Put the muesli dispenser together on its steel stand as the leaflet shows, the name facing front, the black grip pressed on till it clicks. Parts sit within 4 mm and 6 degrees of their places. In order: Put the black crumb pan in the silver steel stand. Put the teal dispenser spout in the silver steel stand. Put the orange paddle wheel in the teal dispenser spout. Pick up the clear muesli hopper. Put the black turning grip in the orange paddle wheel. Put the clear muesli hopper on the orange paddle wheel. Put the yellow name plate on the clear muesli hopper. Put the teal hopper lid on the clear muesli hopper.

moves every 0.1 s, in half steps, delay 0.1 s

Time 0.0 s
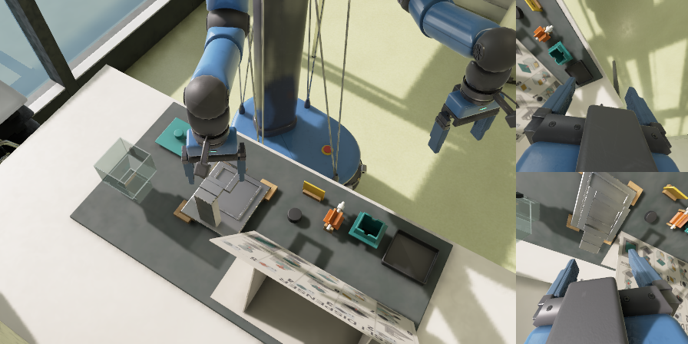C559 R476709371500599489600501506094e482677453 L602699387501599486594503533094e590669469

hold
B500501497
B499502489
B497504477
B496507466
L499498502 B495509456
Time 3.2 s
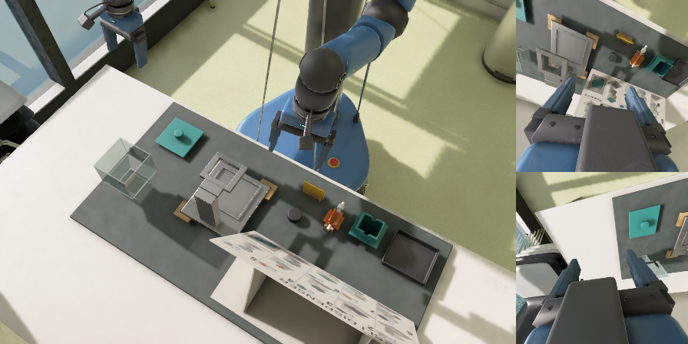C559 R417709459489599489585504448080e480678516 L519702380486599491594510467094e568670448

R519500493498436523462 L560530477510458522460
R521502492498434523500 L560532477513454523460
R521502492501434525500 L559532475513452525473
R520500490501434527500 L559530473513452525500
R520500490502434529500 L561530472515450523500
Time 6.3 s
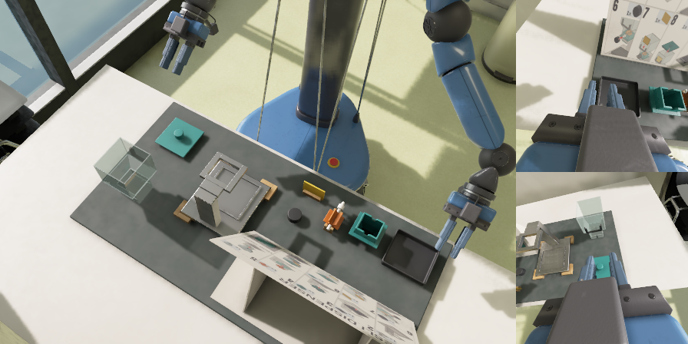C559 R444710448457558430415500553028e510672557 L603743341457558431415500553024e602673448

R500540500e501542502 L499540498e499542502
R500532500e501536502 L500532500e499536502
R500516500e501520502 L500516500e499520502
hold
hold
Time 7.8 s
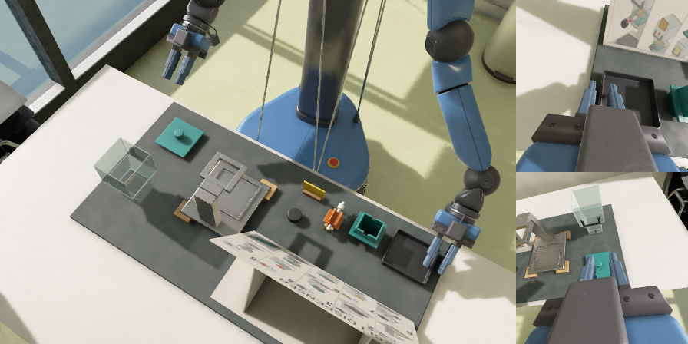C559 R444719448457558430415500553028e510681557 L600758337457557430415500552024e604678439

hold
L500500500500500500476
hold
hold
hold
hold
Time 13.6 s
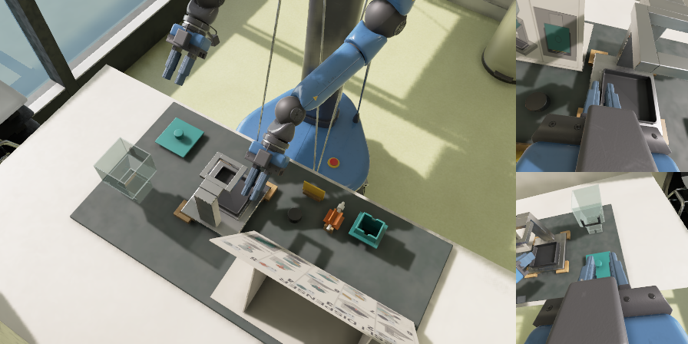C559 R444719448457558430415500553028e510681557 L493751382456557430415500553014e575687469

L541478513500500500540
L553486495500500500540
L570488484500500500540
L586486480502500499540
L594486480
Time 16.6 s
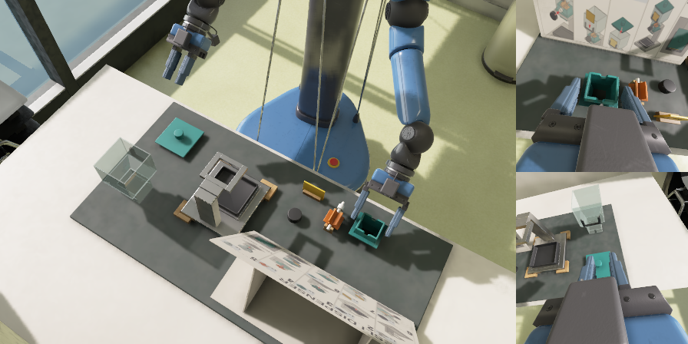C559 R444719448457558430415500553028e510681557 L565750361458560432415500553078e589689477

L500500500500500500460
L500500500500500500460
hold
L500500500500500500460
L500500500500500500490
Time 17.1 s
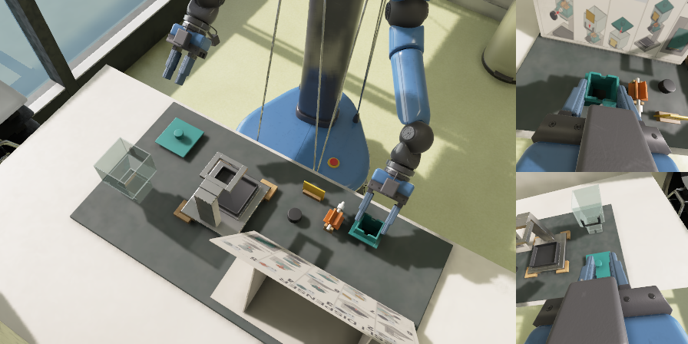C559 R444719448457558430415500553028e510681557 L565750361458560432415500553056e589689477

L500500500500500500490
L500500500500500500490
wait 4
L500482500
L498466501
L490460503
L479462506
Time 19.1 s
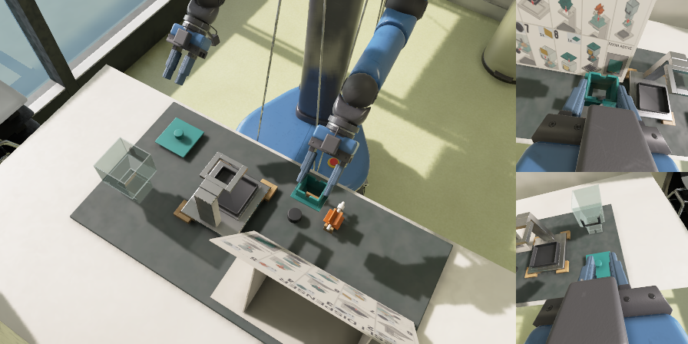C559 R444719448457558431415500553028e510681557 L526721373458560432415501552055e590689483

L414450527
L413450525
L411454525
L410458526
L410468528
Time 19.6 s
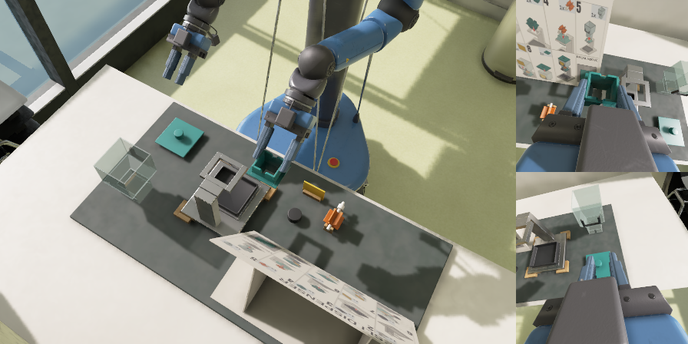C559 R444719448457558431415500553028e510681557 L502708380458560432415500552055e584689475

L410482528
L419504523
L436522516
L459530508
L477528500
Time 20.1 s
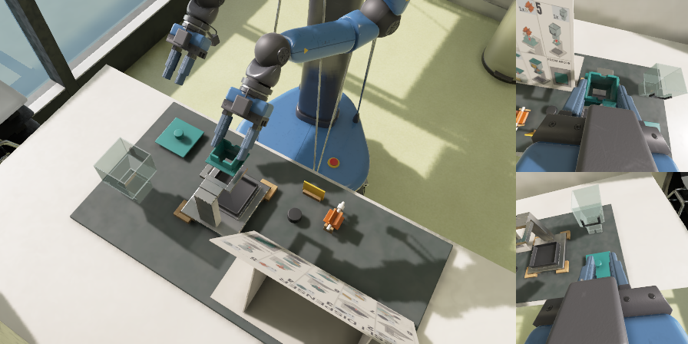C559 R444719448457558431415500553028e510681557 L480708386458560432415500552055e572687469

L491516496
hold
hold
hold
L501514502
L501526502
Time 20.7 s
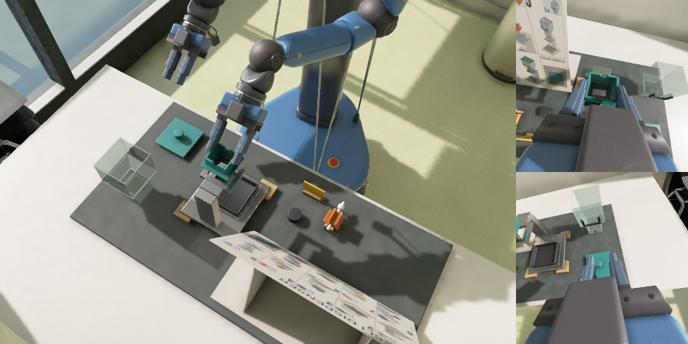C559 R444719448457558430415500553028e510681557 L478711385458560432415500553055e570686468

L502532501
L502532501500502500500
L500530500
L500522500500500500515
L500510500
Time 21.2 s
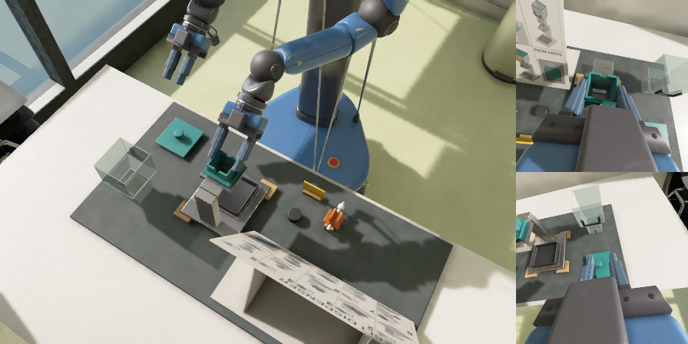C559 R444719448457558430415500553028e510681557 L479719386458560432415500553055e571686469

hold
hold
L500500500
hold
hold
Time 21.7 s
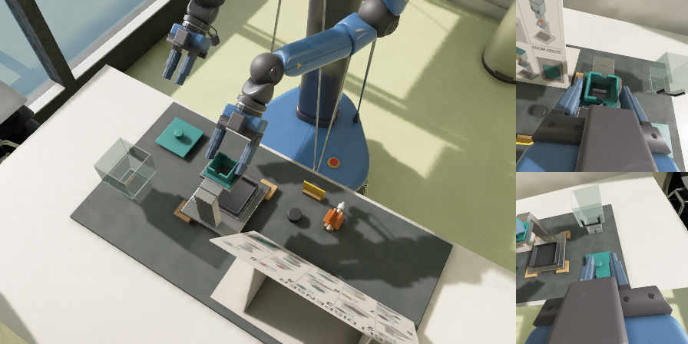C559 R444719448457558430415500553028e510681557 L479720386458560432415500553070e571686469

hold
L507488510
L515478523
L525474528
L533478528500500500468
L544496517
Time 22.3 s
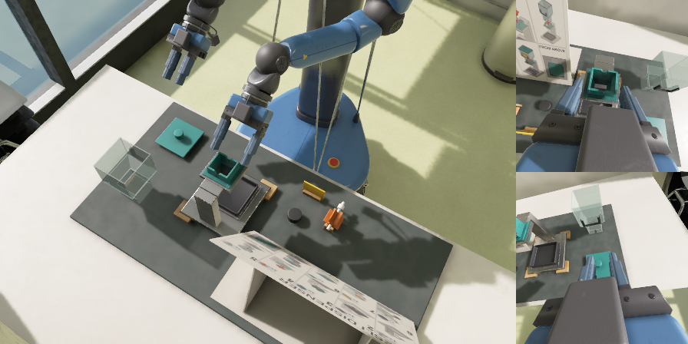C559 R444719448457558430415500553028e510681557 L483716390458560432415500553070e574687472

L554514501
L571526492
L585534491
L593538492
L595538492
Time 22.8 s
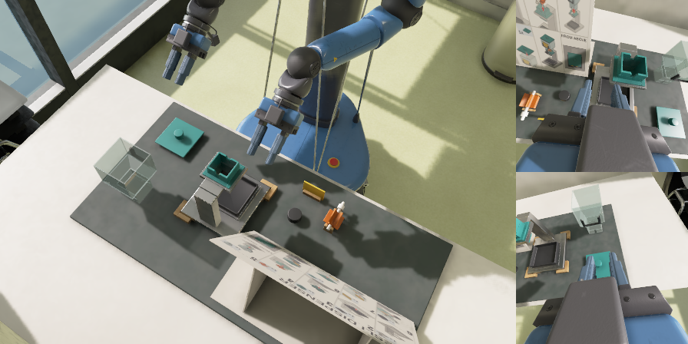C559 R444719448457558430415500553028e510681557 L502722390458560432415500553038e587689479

L595538492
L593538492
L593538490
L595538490
L595538492
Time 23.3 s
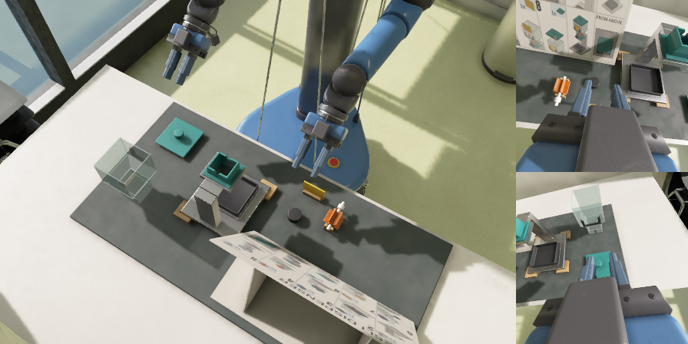C559 R444719448457558430415500553028e511681557 L528732388457560432415500553038e597688492

L593538492
L587536492
L574534491
L552542487
L530548481
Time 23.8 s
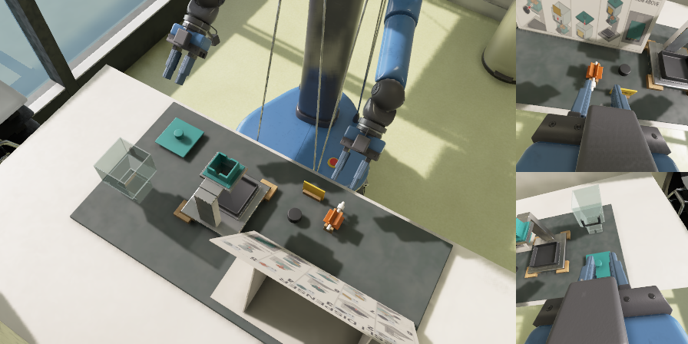C559 R444719448457558430415500553028e510681557 L551743385457560432415500553038e594687500

L511544480
L498534484
L496518493
L498504499
hold
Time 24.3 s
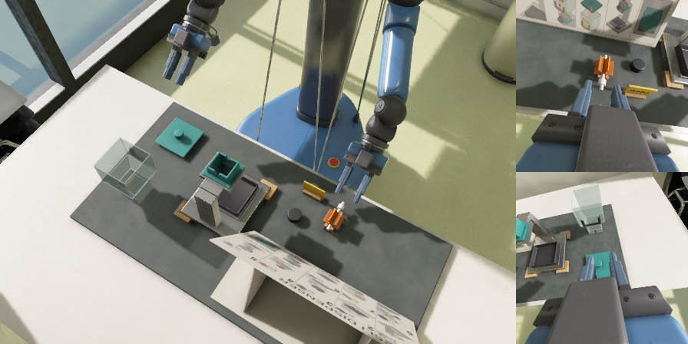C559 R444719448457558431415500553028e510681557 L553752381458560432415500553038e592688495

hold
L493512491
L489526482
L488528480
L489524482
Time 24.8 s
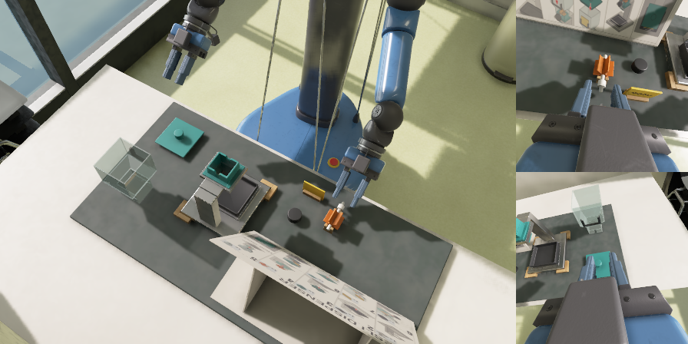C559 R444719448457558430415500553028e510681557 L551755379458560432415500553038e592688492

L493514490
hold
hold
L500498500500500500462
hold
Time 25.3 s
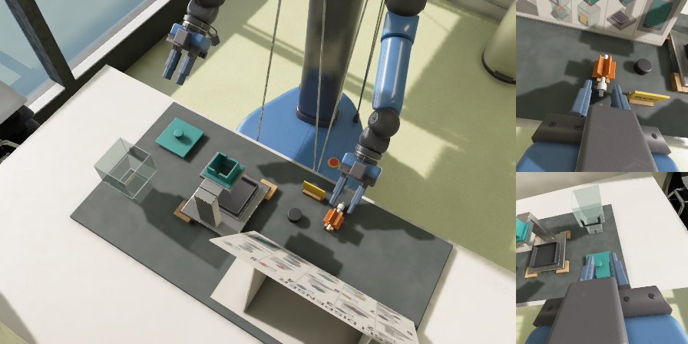C559 R444719448457558430415500553028e510681557 L550758377458560432415500553038e591689488

hold
hold
L500500500
hold
hold
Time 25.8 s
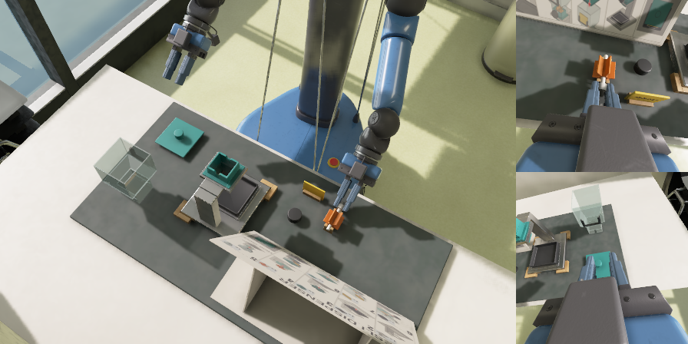C559 R444719448457558430415500553028e510681557 L550758377458560432415500553015e591689488

hold
R489498484 L500482500
R476494467498500501500 L500462500
R460490447 L494454502
R449488429 L487454504
R442486419499500502500 L473456506
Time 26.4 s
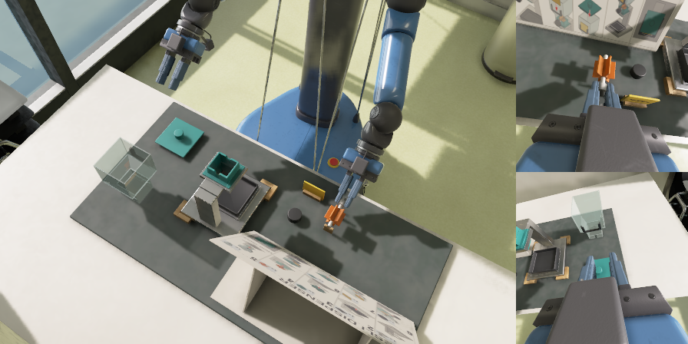C559 R439718441457557430415500552028e507684550 L550751377458560432415500553015e591689490

R439486417 L455460511
R437484416 L436454516
R439484417498500501500 L421444520
R445486422 L415440522
R449490431498500501500 L413438523
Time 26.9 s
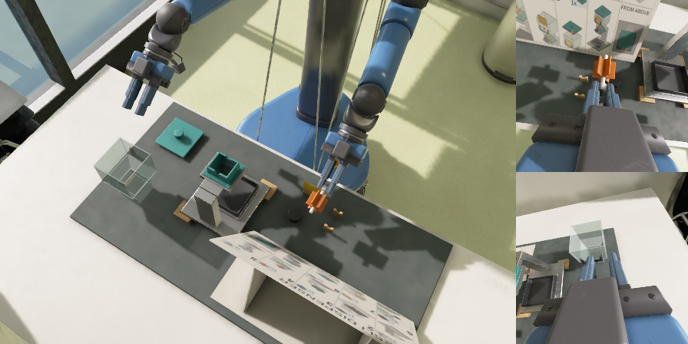C559 R422715418456556429415500552028e492689526 L535738381458560432415501553015e594688492

R456506442 L413438523
R465522452 L413438523
R478530465 L413438523
R488530480 L413442525
R494518493 L413442525
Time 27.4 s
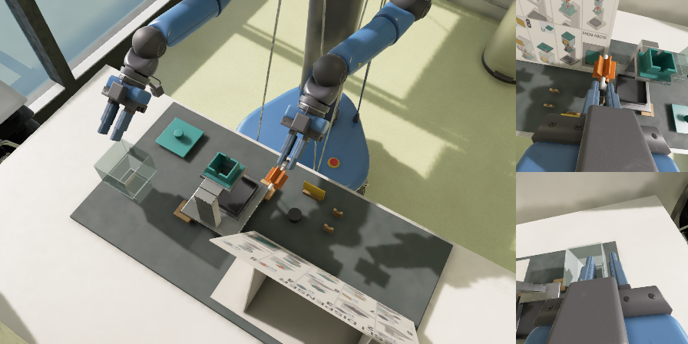C559 R411718403456555429415500552028e481687511 L511721387458560432415501553015e592689484

R498506499 L411446523
R500500500 L415460522
L424478519
L446500509
L468516499
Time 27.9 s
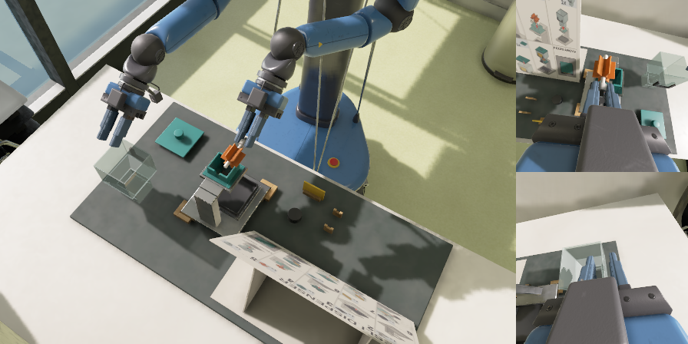C559 R410720402456555429415500552028e481687510 L488709394458560432415500553015e579688475

L486514496
hold
hold
hold
R495512491 L501512502
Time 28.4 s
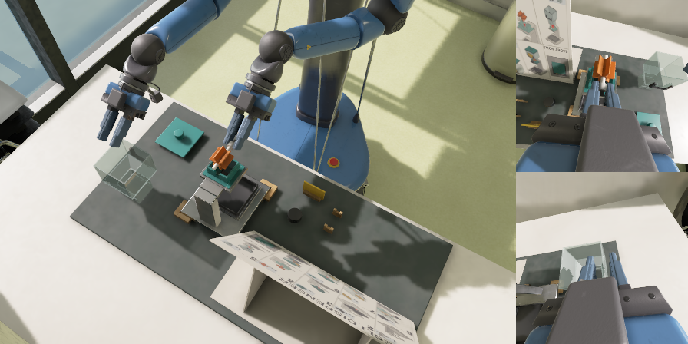C559 R410720402456555429415500552028e481687510 L484712393458560432415500553015e576688473

R491522482498502501500 L501526504
R488524479 L501534502
R489522482500500500472 L500534500
R493512490 L500528500
R499504496 L501520502500502500515
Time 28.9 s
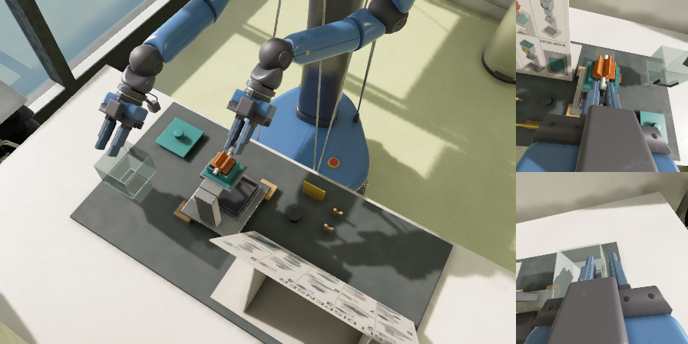C559 R408725398456554429415500553028e478686506 L484718393458560432415500553015e577688474

L501512502
hold
R500500500
hold
hold
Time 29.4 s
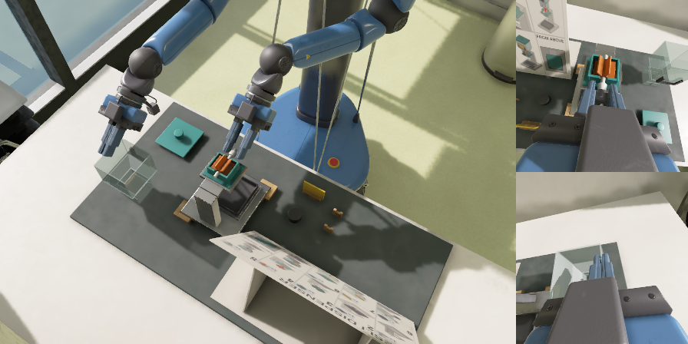C559 R407726397456554429415500553003e478686505 L484721394457560432416500554030e577688474

hold
hold
R500484500 L507488510
R502466499 L515478523
R506454500 L523472529502500499500
R516452504 L530474525505498496528
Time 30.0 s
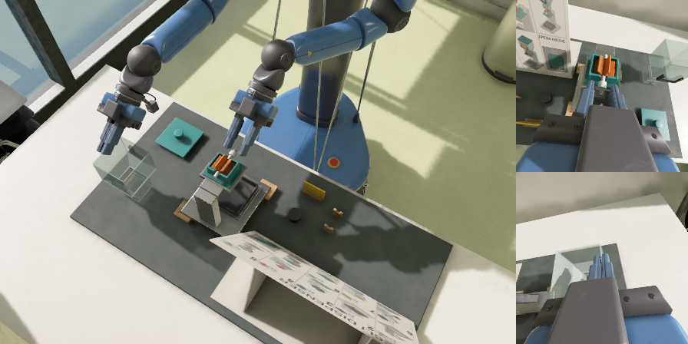C559 R407723397456555429415500553003e478686505 L485719396457560433416500554030e580688475

R530446504 L534486509510498493500
R542440503 L535500492518500489500
R552430500 L541510482525500485500
R561422501 L548514478529500484500
R565416502 L551516475530500481500
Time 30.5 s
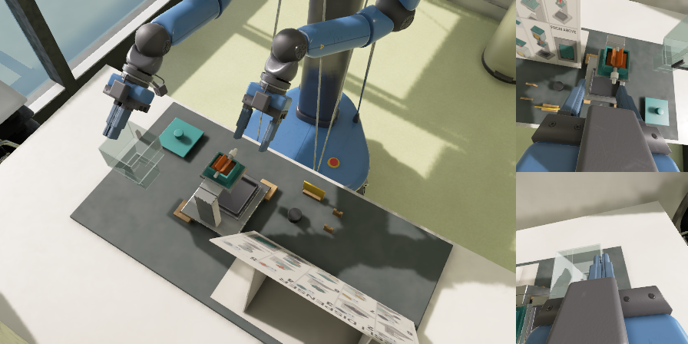C559 R417707398456554429415500553003e482687508 L495717397463572441415500553058e581689476

R568414504 L551520473530500481500
R569418501 L548530472530500481500
R570422499 L545538467530498481500
R577430493 L543546461530498481500
R585440486 L540554457530500481500
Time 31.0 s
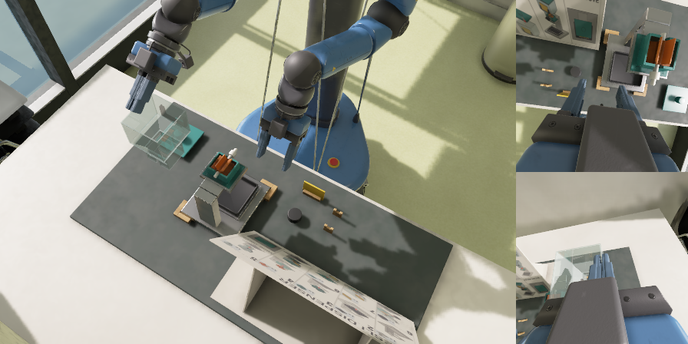C559 R436684399455554429415500553003e485687508 L508724389478591465415500553058e575687466

R593456478 L539560456530500481500
R596470473 L537562454530500481500
R590482472 L532560460526500482500
R576492474 L526556466521500486500
R548508480 L519556478514500490500
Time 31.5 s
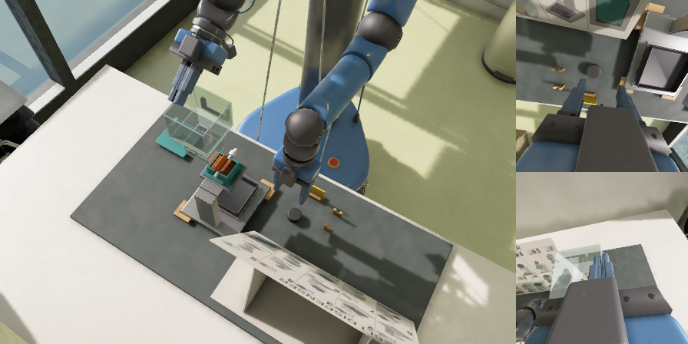C559 R460674393455554429415500553003e490686501 L518741377495600492415500553058e566679447

R523518485 L511558488509498493500
R508512491 L505552496
L502538499
L501520502
hold
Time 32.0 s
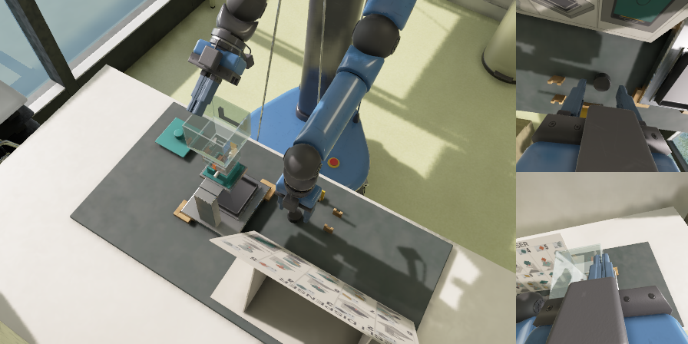C559 R467676389456554429415500553003e492685499 L521755373500600500415500553058e562673438

R501500502 L500500500
hold
L500500500
R500508500 L500510500
R500520500 L501522502
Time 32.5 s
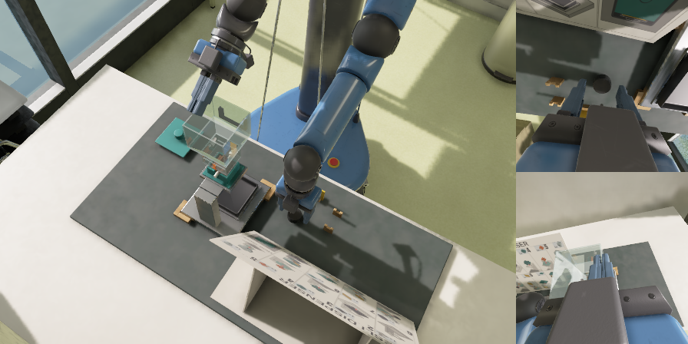C559 R467676389456554429415500553003e492685500 L521756373500600500415500553058e562673438

R501526502 L501526502
R502528501 L500524500500500500460
R502528499 L500514500500500500460
R500528500 L500504500500500500460
R501522502
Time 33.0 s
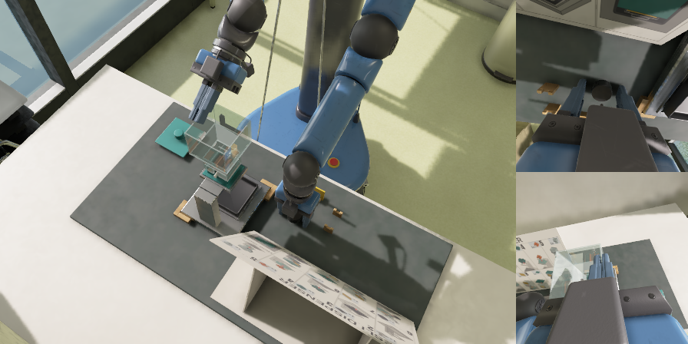C559 R467684389455554429415500553003e492686503 L521762373500600500415500553058e560671435

R501516502 L501498502500500500460
L501498502500500500490
R501502502 L500500500500500500490
L500500500500500500490
hold
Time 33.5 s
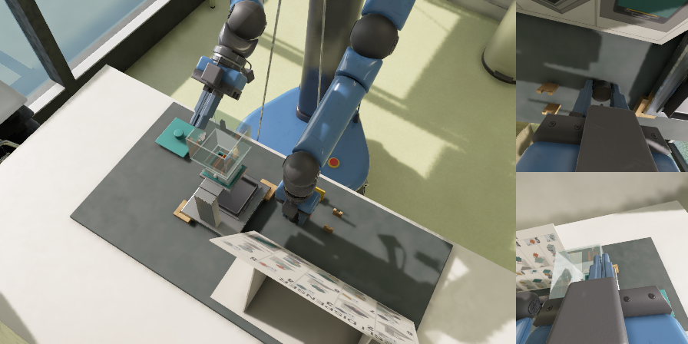C559 R467687389456554429415500553003e492687505 L521762373500600500415500553035e560671435

hold
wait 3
L500482500
L498466501499500502500
L495464504495500504500
L492468509491500505500
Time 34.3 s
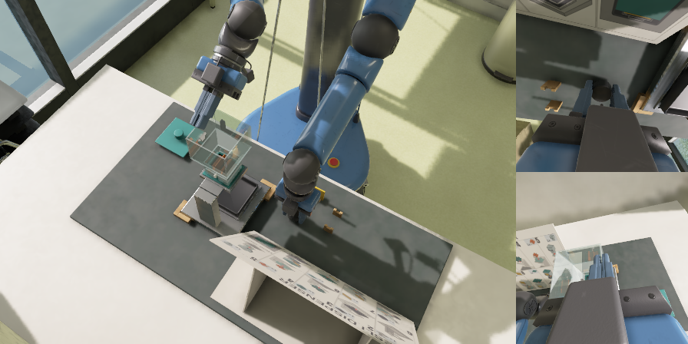C559 R467687389456554429415500553003e492687505 L521759373500600500415500553035e562673437

L485474513484500511500
L480478516477500515500
L477478521471500516500
L475476522468500519500
L473476522468500519500
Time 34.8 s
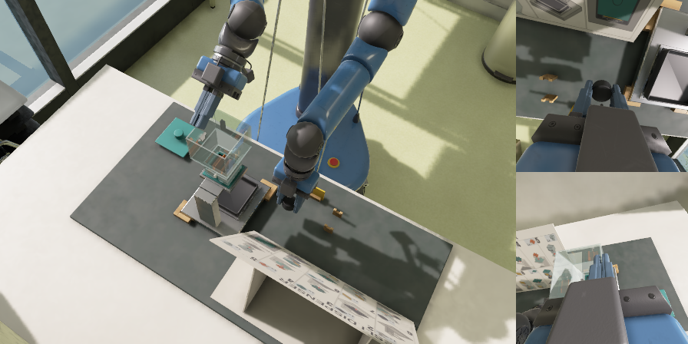C559 R467687389455554428415500553003e492687505 L517751377489598482415500553035e569682452

L472474525468502519500
L474472524468502519500
L474472524469500521500
L474474524469500521500
L474474524468500519500
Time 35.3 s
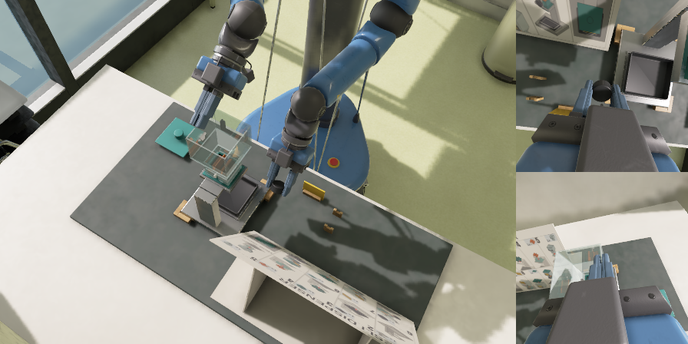C559 R467687389455554428415500553003e492687505 L509744384471584454415500553035e579688470

L476472524468500519500
L476470524468500519500
L476470526468500519500
L474472526468500519500
L474470526468502519500
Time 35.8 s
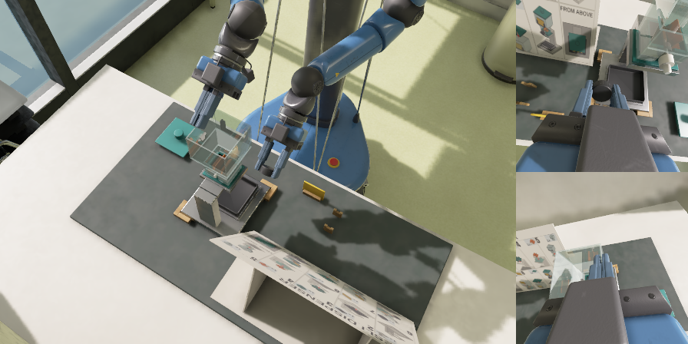C559 R467687389455554428415500553003e492687505 L502736391458560432415500553035e589689480

L477468527468502519500
L477470527470500519500
L477468527468500519500
L477468527468500519500
L477468527471500521500
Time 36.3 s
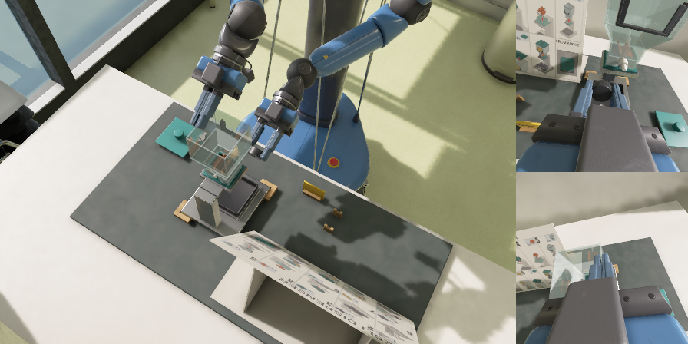C559 R467687389455554429415500553003e492687505 L496727399449528419415501553035e593689483

L476468519472500518500
L476474509477500515500
L476484490486500510500
L479492477493500504500
L486496481
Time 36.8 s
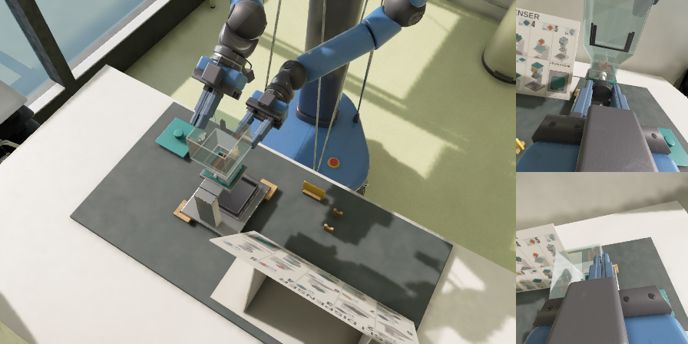C559 R467687389455554429415500553003e492687505 L489721402447502415415500553035e588689481

hold
hold
hold
hold
R500506500 L495500489
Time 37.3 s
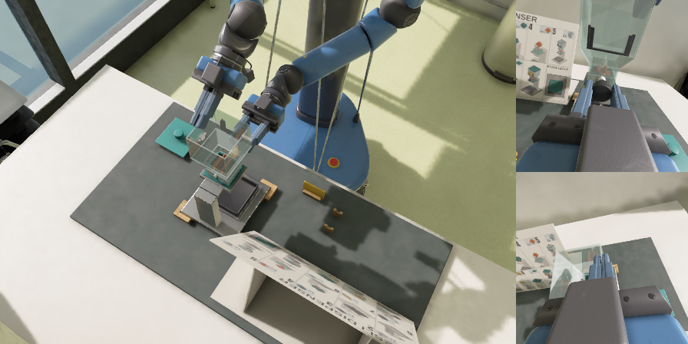C559 R467687389455554429415500553003e492687505 L487720400447501415415500553035e586689479

R500510500 L488498480
R500512500 L488498479
L488500480
R499512498 L488502480
L488502479
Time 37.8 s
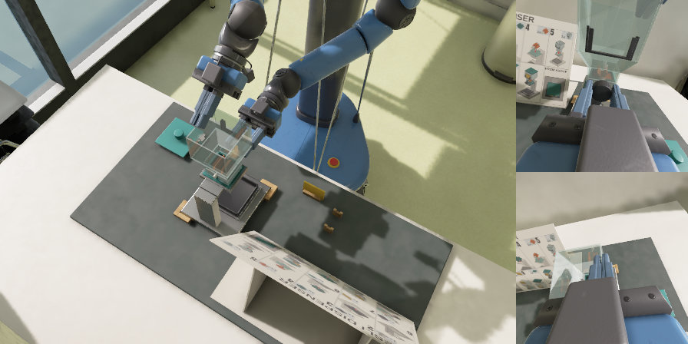C559 R467687389455554428415501553003e492687505 L485720396447501415415500553035e582689478

L488500479
L485500475
L484500473
R499514496505498496500
hold
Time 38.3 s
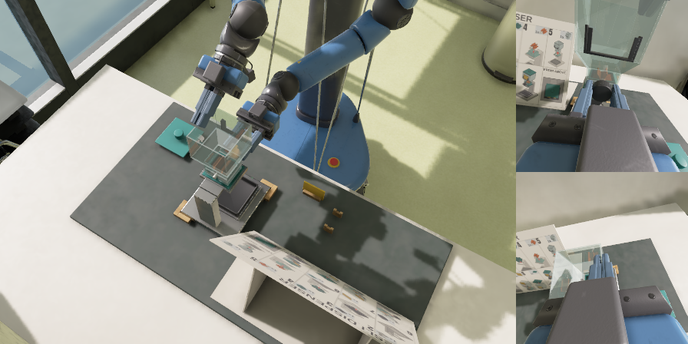C559 R468687390455552428415500553003e492687505 L484720394447501415415501553035e580688476

hold
L492500486
L496500493
L500500500
R499512496 L504500507
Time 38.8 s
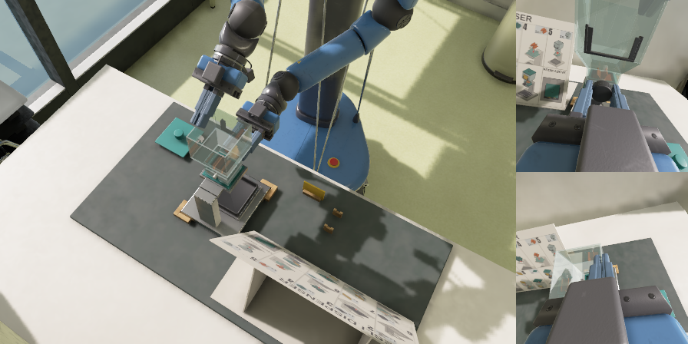C559 R467687389456553428415501553003e491687505 L484720394447501415415501553035e581689477

L505500509
L505500509
L504500505
hold
hold
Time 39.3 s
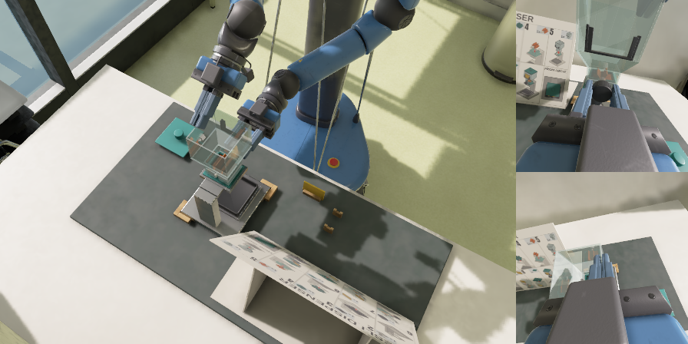C559 R467687389456555429415501553003e491687504 L485720395447501415415500553035e582689477

R499506498 L500500500
R499502498500500500513 L497500497500500500515
L496500495
L499500496
R500500500
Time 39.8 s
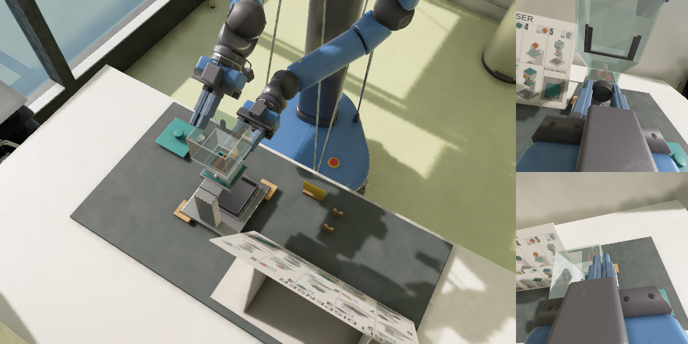C559 R467688389456555429415500553012e491687504 L484720395447501415415500553042e581689477

hold
hold
hold
hold
R507490510 L508500514
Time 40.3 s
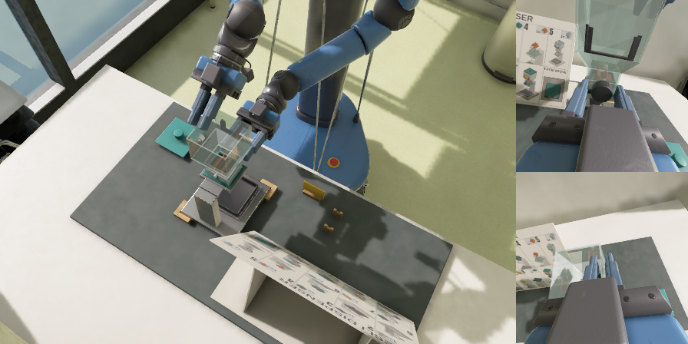C559 R467687389456555429415501553016e491687505 L484720395447501415415500553050e582689477

R515480525 L518500528
R520474534 L528502534502500499500
R520472540500500500534 L536506531506502498530
R518478547 L547512518510500493500
R513490554 L556520501516500489500
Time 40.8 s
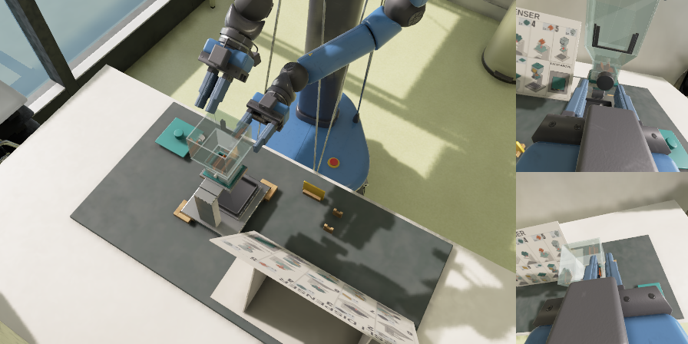C559 R472682397456555429415501552016e492688509 L491721402447505415415500553050e589689481

R507504569502500499500 L571530492523500485500
R500518579504500499500 L583534493526500482500
R489538570 L580530496525500485500
R480554554502502499500 L574528496523498485500
R475562543504502499500 L569528495523498485500
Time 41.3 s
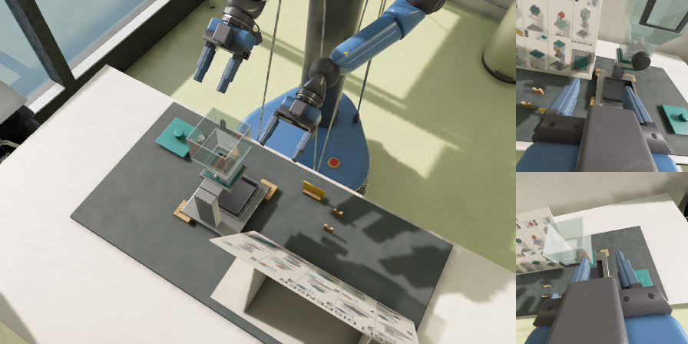C559 R471687416457556430415500552050e491689527 L512729400449530419415500553080e603688490

R474564532503500497500 L565528494523500487500
R470564527 L565526494521500488500
R469570530502500499500 L569528495523500485500
R464580535504500499500 L572530496522500483500
R461588538504500499500 L559536496521500486500
